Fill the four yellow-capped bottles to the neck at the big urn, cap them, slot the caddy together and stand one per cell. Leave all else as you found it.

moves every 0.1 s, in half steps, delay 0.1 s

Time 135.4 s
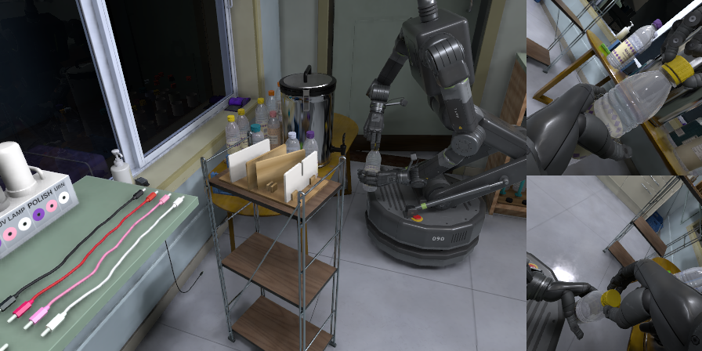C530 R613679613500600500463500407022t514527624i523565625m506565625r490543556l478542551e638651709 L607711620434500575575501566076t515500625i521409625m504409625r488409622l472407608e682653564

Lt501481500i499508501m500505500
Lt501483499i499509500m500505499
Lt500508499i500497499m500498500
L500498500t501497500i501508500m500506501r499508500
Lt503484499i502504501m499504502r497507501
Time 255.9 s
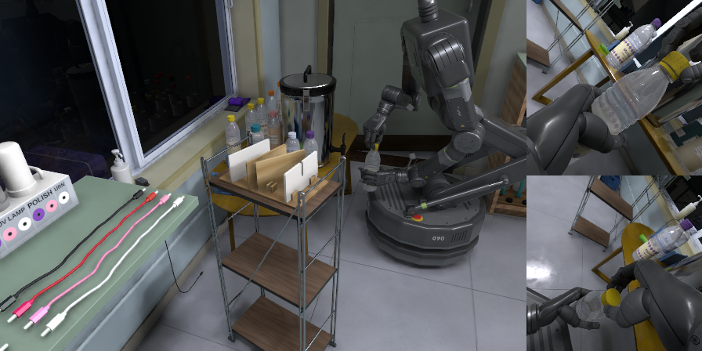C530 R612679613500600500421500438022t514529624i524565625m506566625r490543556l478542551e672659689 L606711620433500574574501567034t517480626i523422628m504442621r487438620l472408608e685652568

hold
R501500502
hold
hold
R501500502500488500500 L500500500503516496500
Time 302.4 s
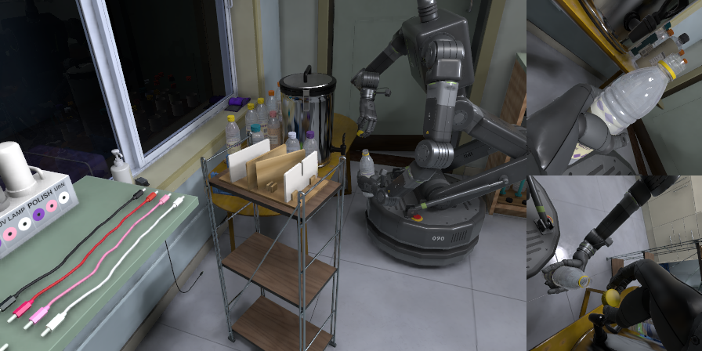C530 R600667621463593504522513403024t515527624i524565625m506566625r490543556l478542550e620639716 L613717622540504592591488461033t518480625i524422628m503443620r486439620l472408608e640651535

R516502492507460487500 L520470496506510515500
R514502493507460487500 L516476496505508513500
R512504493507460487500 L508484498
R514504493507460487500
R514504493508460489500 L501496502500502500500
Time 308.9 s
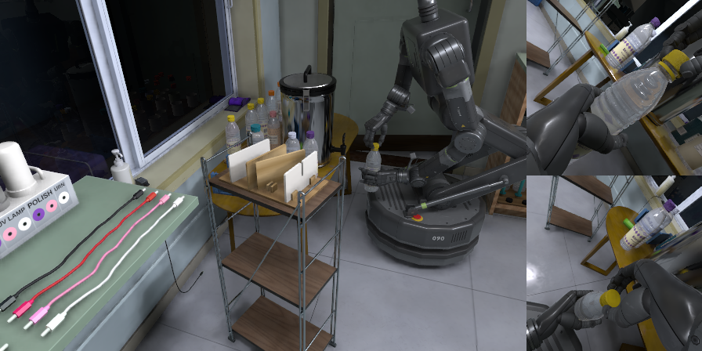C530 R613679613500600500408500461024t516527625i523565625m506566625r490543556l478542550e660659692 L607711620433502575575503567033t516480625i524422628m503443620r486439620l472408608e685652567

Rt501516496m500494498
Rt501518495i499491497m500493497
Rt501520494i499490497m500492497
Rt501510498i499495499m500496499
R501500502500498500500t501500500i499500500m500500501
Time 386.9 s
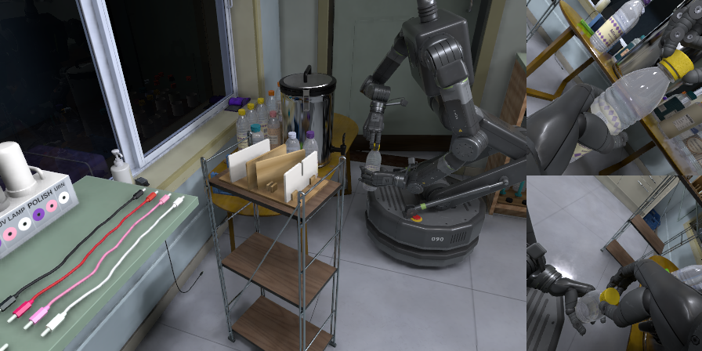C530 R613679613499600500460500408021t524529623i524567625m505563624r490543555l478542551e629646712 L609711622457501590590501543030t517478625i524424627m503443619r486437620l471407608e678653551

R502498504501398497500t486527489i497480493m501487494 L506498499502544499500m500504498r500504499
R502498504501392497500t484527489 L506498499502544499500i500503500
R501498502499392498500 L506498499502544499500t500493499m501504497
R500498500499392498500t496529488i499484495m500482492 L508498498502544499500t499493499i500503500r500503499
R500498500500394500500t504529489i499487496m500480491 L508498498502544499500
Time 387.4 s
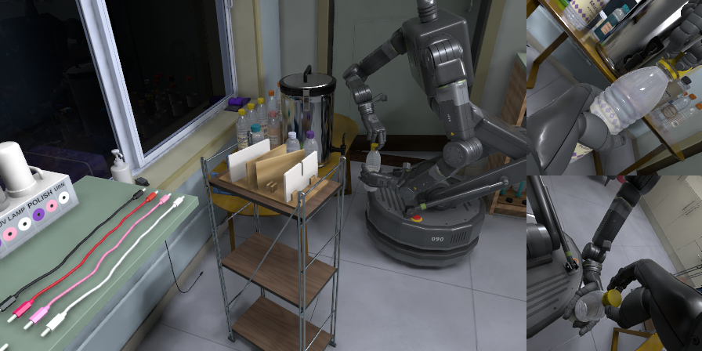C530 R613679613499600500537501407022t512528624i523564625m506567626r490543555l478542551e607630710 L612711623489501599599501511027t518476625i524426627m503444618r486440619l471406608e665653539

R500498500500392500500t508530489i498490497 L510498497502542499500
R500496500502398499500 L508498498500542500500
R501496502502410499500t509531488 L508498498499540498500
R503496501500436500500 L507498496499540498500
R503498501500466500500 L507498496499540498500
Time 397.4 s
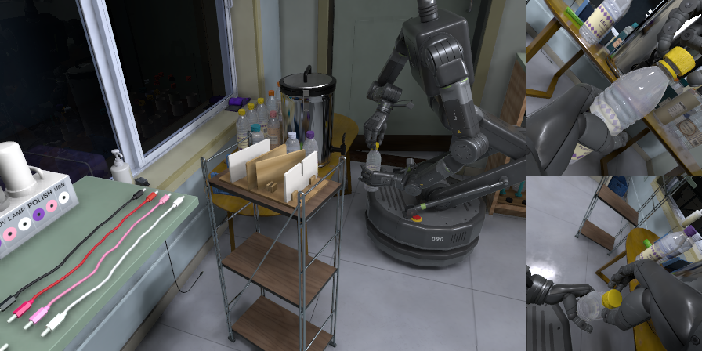C530 R613678613501600499426500433035t515522625i524571626m506572626r490541565l479539559e640653703 L610711622469504595595502530027t517478624i524427627m504445618r486444619l471407608e676652548

L494498497500460500500
L495498496500460500500
L494498497500462500500
L496500497500474500500
hold
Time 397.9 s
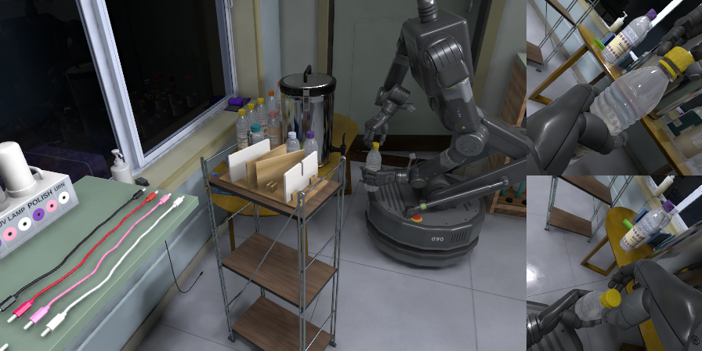C530 R613678613500600500408500461035t515522625i524571626m506572626r490541566l479539559e646657696 L607711620437504578578502563027t517478624i524427627m504445618r486444619l471407608e685652563

hold
L498498501
hold
hold
hold
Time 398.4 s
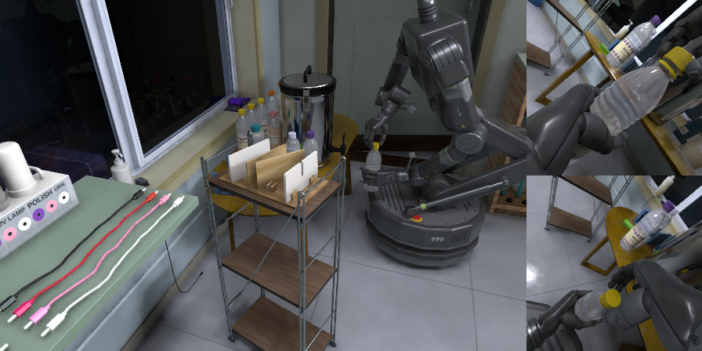C530 R613678613500600500408500461035t515522625i524571626m506572626r490541566l479539559e646657696 L607711620434504575575502566027t517478624i524427627m504445618r486444619l471407608e685652565

R500500500
hold
hold
Rt500506500i500494500m500494500
Rt500511500m500489500
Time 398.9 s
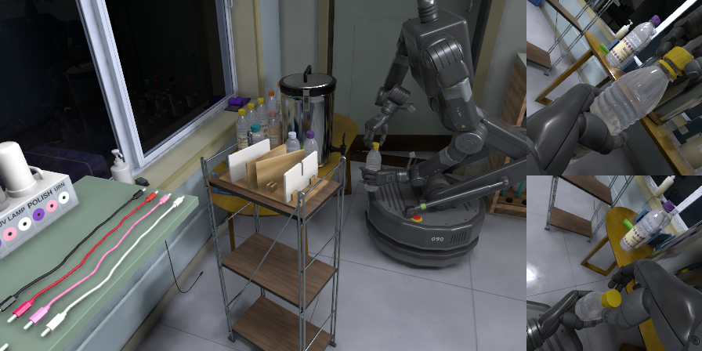C530 R613678613500600500408500461035t515522625i524571626m506572626r490541566l479539559e646657696 L606711620434504575575502566027t517478624i524427627m504445618r486444619l471407608e685652565

Rt500505500i500494500m500494500
Rt500499500i500494500m500500499
Rt500508498i499496499m500495498r500500499
Rt501516496i499494498m500492497r500500497l500501498
Rt501516496i499495498l501500497
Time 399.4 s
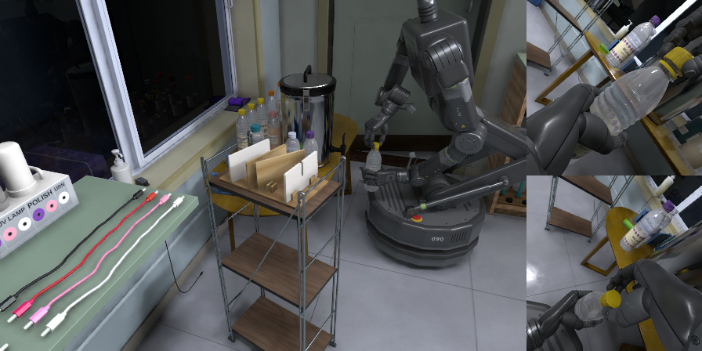C530 R613678613500600500408500461026t515525625i524565626m506567626r490541566l479539559e646657696 L607711620434504575575502566027t517478624i524428627m504445618r486444619l471407608e685652565

Rr500500497l501501497
R500496500500492500500r500500497l501501497 L501498502502508499500
R500494500500478500500r500500497 L504498503502520499500
R498492501500454500500r500500497l500500498e455478540 L504500503500532500500
R498494501500428500500r500500497l500500498e431462562 L505500504500536500500
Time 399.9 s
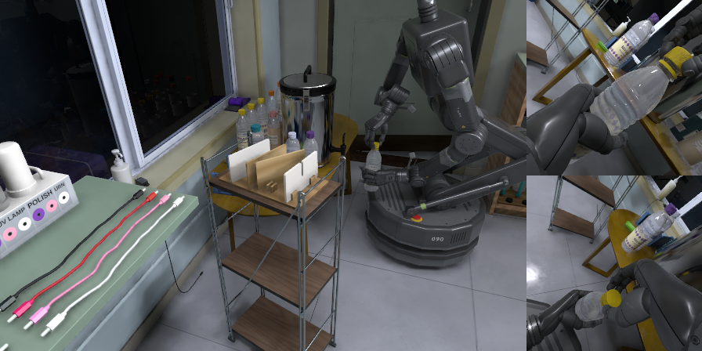C530 R613678613500600500410500456024t516527625i524565626m506567626r490541561l479540555e644656698 L607711620438504578578502562027t517478624i524428627m504445618r486444619l471407608e685652563

R497494499500408500500t500516496i499493498m500491497l500500498 L506500503500538500500
R500494500500400500500t500517495i499492498r500501498l500501498 L506500503500538500500
R500494500499398498500t500519494m499490496 L506500503500538500500
R500494500499398498500i498492497r499501498l500501499 L508502502500536500500
R500494500499400498500l500501499 L508500502500536500500
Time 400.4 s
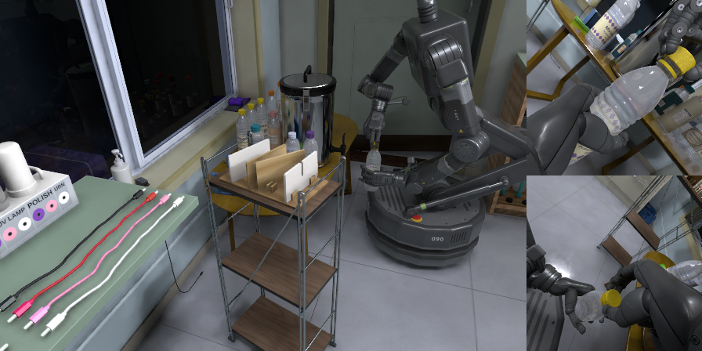C530 R613677613499600501462501407023t516527624i524565626m506567626r491541558l479541552e625644712 L609711622464504593593502536027t518478624i524427627m504445617r486444619l471408608e677652549

R500494500499400498500r499501499 L508500502500536500500
R499492498499406498500 L508500502500538500500
R499494498499416498500 L507500501500538500500
R499494498497438499500 L507500501500538500500
R501494497497466499500 L510500502500538500500m500504497r501505498
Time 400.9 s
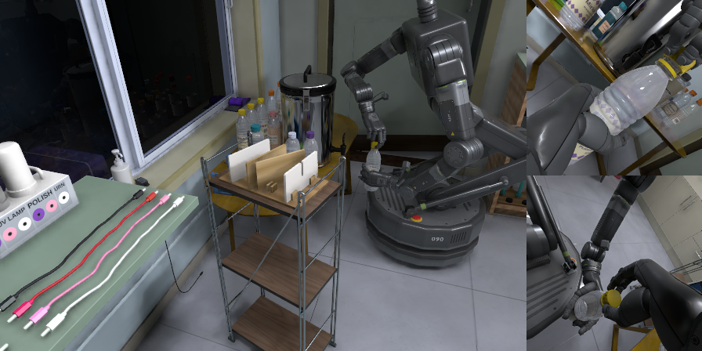C530 R613677613499600501539501408023t516528624i523565625m505566626r490542556l478542551e605627711 L612711623493504600600502507027t518478624i524427627m504445617r486444619l471408608e665652538

R502494499t498519494m501490496r500501499 L510502502498538501500
L510502502498538501500m500505497
L507500501498530501500i500502500
Rt499513496i500495499m500493497 Lm501504497l502501500
hold
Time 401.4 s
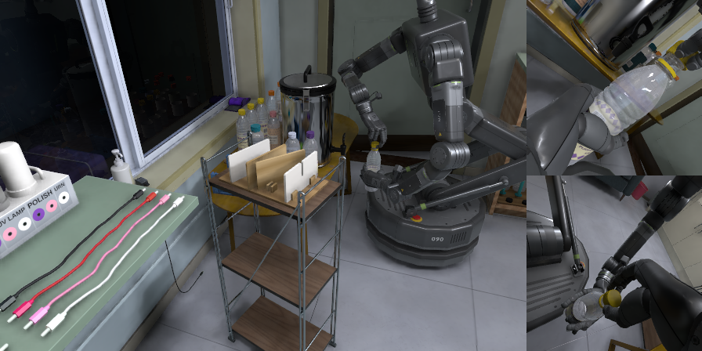C530 R613677613500600500552500415023t515527624i523565625m506566626r490543556l478542551e602625709 L615711622521504598598502479027t518478624i524427627m504446617r487444618l471408608e651651532

hold
hold
L501498502500500500500i500502500
hold
hold
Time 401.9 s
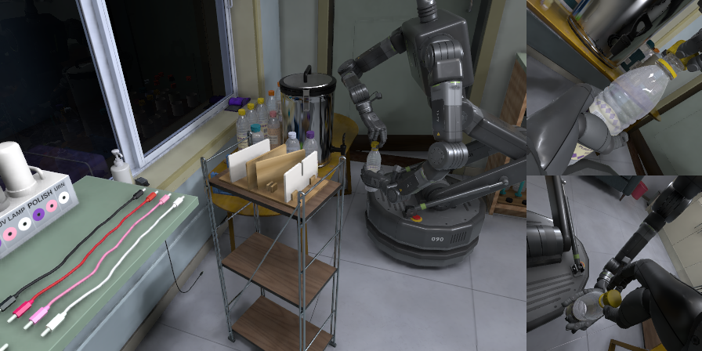C530 R613677613500600500552500415024t515527624i524564625m507567625r490543556l478542551e602625709 L615711622525504597597502475027t517478624i524427627m505446617r487444618l472409608e650651532

hold
R503498501
hold
hold
hold
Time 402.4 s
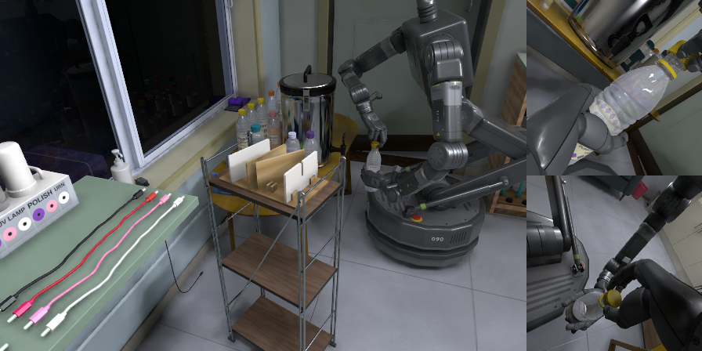C530 R613677613500600500552500415024t514527624i524564625m507567625r490543556l478542551e602625709 L615711622525503597597502475027t517478624i524427628m505446617r487444618l472409608e650651532

R501488502t501514497i499496499
R499476503501502502500
R493466504500506504500
R489464508499512507500 L498500501
R480470513499520512500 L492508502495500496500
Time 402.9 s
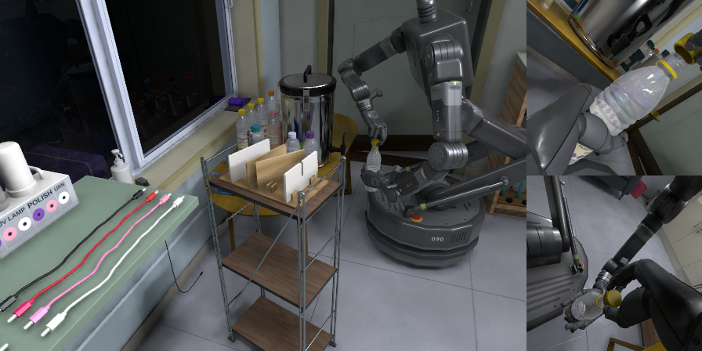C530 R612673613498600500551501414024t514527624i524565625m507567625r490543556l478542551e601624709 L615711622525504597597502475027t517478624i524427628m505446617r487444618l472409608e650651532

R474476519499528514500e505484531 L484516504493502490500
R468480521499532519500e511488533 L474524507490502485500
R465480523500534521500 L467532506488502481500
R465482523500536521500 L464538508486500478500
R465484523500536521500 L464538508486502478500
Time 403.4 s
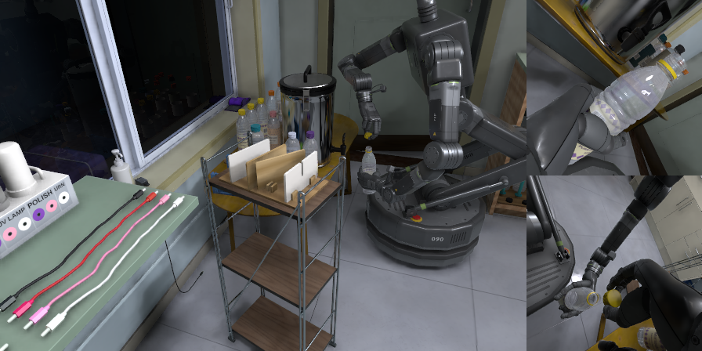C530 R606668617488599501533505406024t514527624i524565625m507567625r490543556l478542551e603621716 L612715623526507596596494474027t517478624i524427628m505446617r487444618l472409608e646651533

R467484522498536522500 L464538508486502478500
R464484521498536522500 L465534507487502480500
R464484521498536522500t502514497i499495499 L470530507488500481500
R464484521500536521500 L475524504490500485500
R466482521500536521500 L486514503
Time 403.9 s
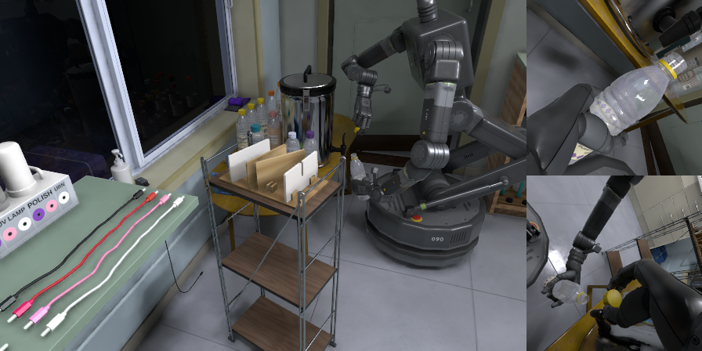C530 R597664622472596506501507400024t515527624i524565625m507567625r490543556l478542551e608624721 L603725625529512595593473475027t517478624i524427628m505446617r487444618l472409608e637652537

R464484521500536521500
R466484521498534522500
R466486518500534521500
R472488515500528518500t501514495i499494498m499491497
R477490512500522513500
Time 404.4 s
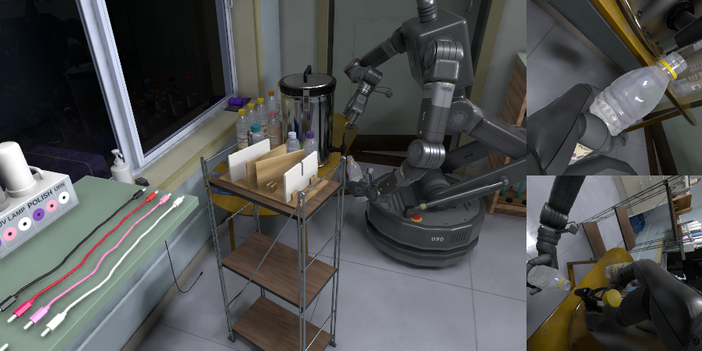C530 R586660628458589517468503405024t516528625i524565625m507567625r490543556l478542551e612628720 L600727626530514594592468476027t517478624i524427628m505446617r487444618l472409608e635652538

R487492509500514509500t500513496
Rm500492498
Ri499495499
R502498499
hold
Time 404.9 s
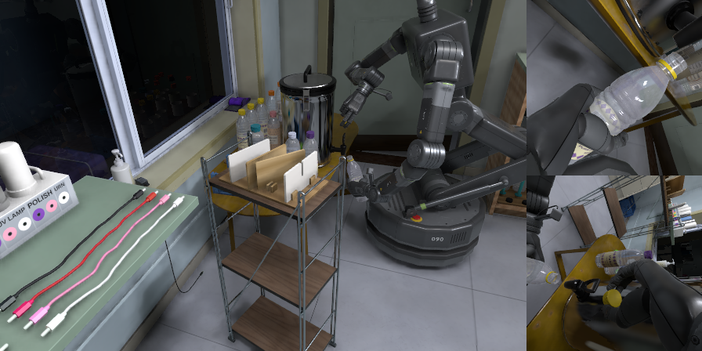C530 R583659630455587522458501409024t516527624i524565625m506567626r490543556l478542551e613630719 L600727626530514594592468476027t517478624i524427628m505446617r487444618l472409608e635652538

hold
R496506502 L493500504
R493514504 L486500507501500497500
R489524506 L479500511
R488526507498500501500 L476500510503498496500
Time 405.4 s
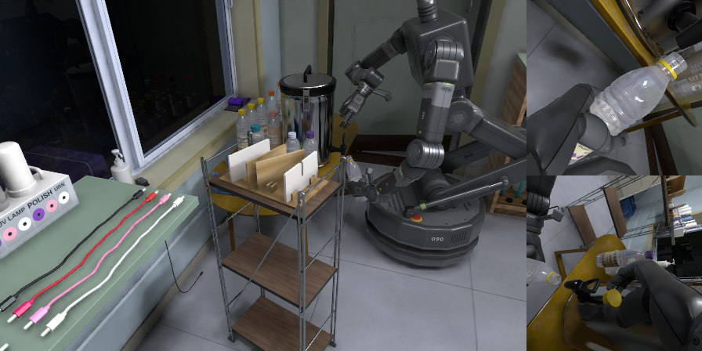C530 R582660630455586522458501409024t516528624i524565625m506567626r490543556l478542551e613630719 L599728626530514594592468476027t517478624i524427628m505446617r487444618l472409608e634653539

R488528507 L476498510
R488528507e507496514 L480498509502498499500
R488524507e504496512 L488498507
R489518506
R495512503
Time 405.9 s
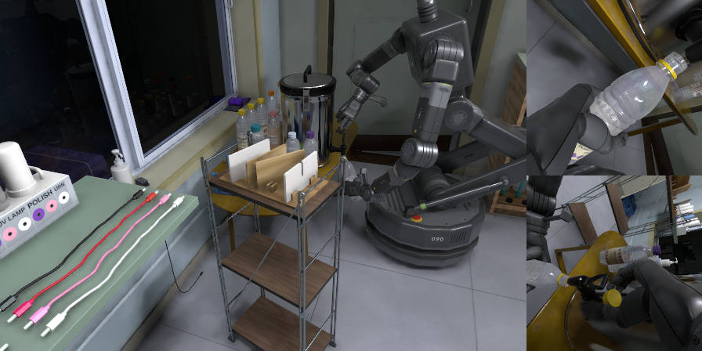C530 R579666632454586521458500409024t516528624i524565625m506567626r490543556l478542551e615630722 L594728629529511595591466476027t517478624i524427628m505446617r487444618l472409608e630653543

hold
hold
hold
hold
hold
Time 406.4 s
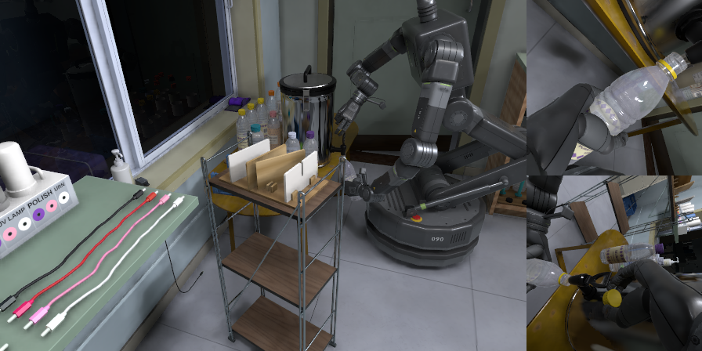C530 R578669632454586521458500409024t516528624i524565625m506567626r490543556l478542551e616631722 L594728629529511595591466476027t517478624i524427628m505446617r487444618l472409608e630653543

R502496499
hold
Rt499513497
hold
hold
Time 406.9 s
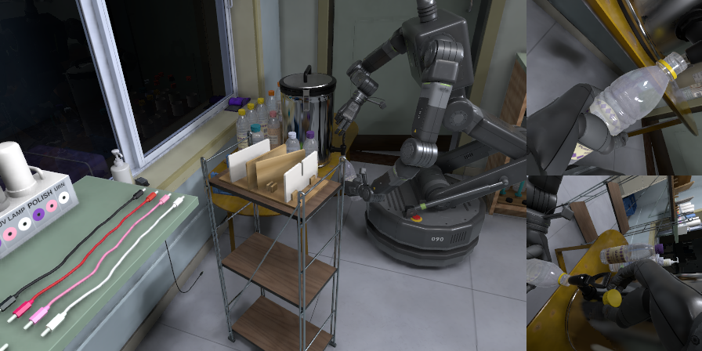C530 R578669632454587521458500409024t516528624i524565625m506567626r490543556l478542551e616631722 L594728629529512595591466476027t517478624i524427628m505446617r487444618l472409608e630653543

R510498497
R521498493t500514496i499494498m500491496
R530500489
R534500487t501515496
R535506486t501518495i499494498m500490496
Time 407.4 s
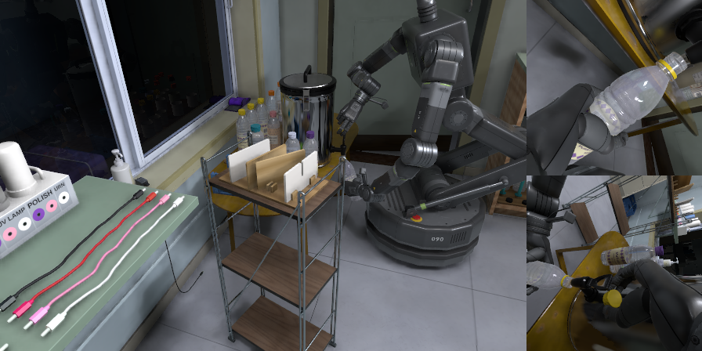C530 R580668631454586521458500409024t515527624i524564625m506567626r490543556l478542551e617632721 L594728629529512595591466476027t517478624i524427628m505446617r487444618l472409608e630653543

R534508487t501516496i499495499m500491497
R530514489t501515496m500492497
R529514487
R527510488
R532506488
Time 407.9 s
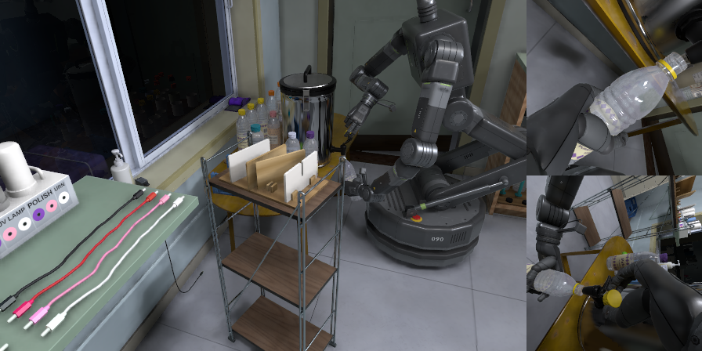C530 R588671628454586521458500409024t515527624i524565625m506567625r490543556l478542551e620637718 L594728629529512595591466476027t517478624i524427628m505446617r487444618l472409608e630653543

R537504485e508514485
R546506480e509518479
R548512479e515522476
R543518482e519524481
R524526490
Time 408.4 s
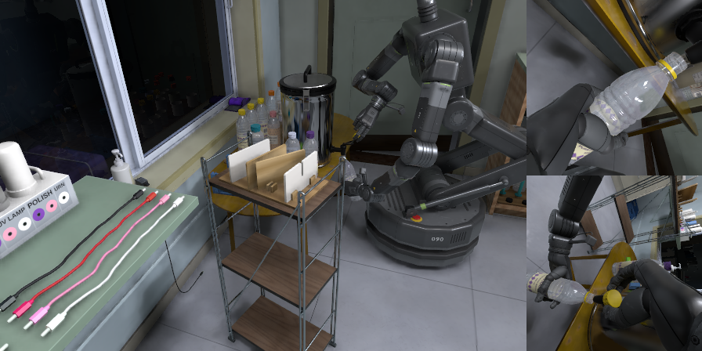C530 R596673624454586521458500409024t515527624i524565625m506567625r490543556l478542551e622641713 L594728629529511595591466476027t517478624i524427628m505446617r487444618l472409608e630653543

R504530500
R489530506
R486528507
R491516505
hold
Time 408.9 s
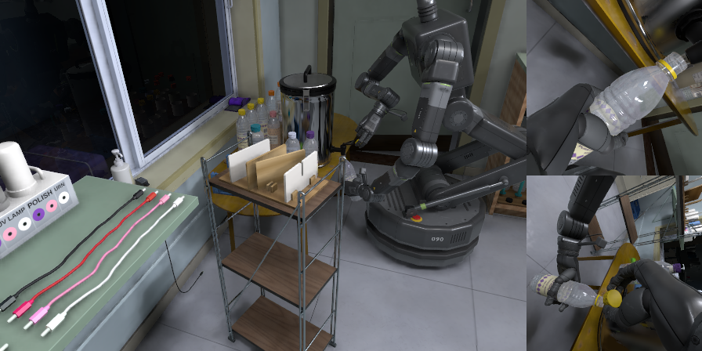C530 R599680623454586521458500409024t515527624i524565625m506567625r490543556l478542551e625643713 L594728629529511595591466476027t517478624i524427628m505446617r487444618l472409608e630653543

hold
hold
hold
hold
hold
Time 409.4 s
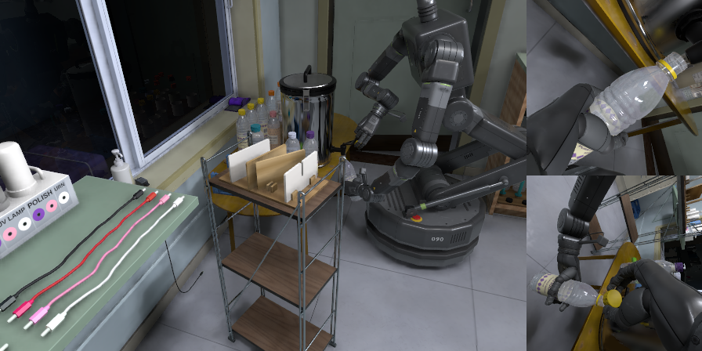C530 R598681623454587521458500409024t515527624i524565625m506567625r490543556l478542551e625643713 L594728629529511595591466476027t517478624i524427628m505446617r487444618l472409608e630653543

hold
hold
hold
hold
hold
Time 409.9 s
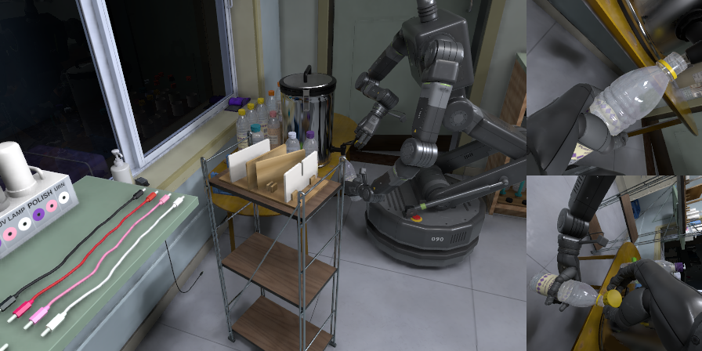C530 R598681623454587521458500409024t515527624i524565625m506567625r490543556l478542551e625643713 L594728629529511595591466476027t517478624i524427628m505446617r487444618l472409608e630653543

hold
hold
hold
hold
hold
